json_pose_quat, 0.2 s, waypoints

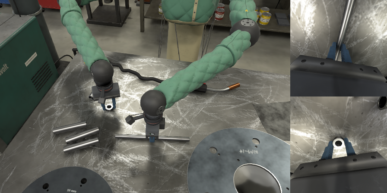R 908 -264 18, 0 0 -100, 43 -90 0, 35. L 1022 -41 15, 0 0 -100, -99 -17 0, 17. Camera 1495 46 773, -66 -16 -73, -22 97 -1
{"right": {"position": [0.908, -0.264, 0.018], "rotation": [0.000, 0.975, 0.220, -0.001], "gripper": 0.035}, "left": {"position": [1.022, -0.041, 0.015], "rotation": [0.000, -0.763, 0.646, -0.003], "gripper": 0.017}}

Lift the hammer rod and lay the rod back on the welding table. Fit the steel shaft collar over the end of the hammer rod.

{"right": {"position": [0.910, -0.263, 0.046], "rotation": [-0.008, 0.974, 0.224, 0.004], "gripper": 0.025}, "left": {"position": [1.022, -0.041, 0.020], "rotation": [0.000, -0.763, 0.647, -0.004], "gripper": 0.000}}
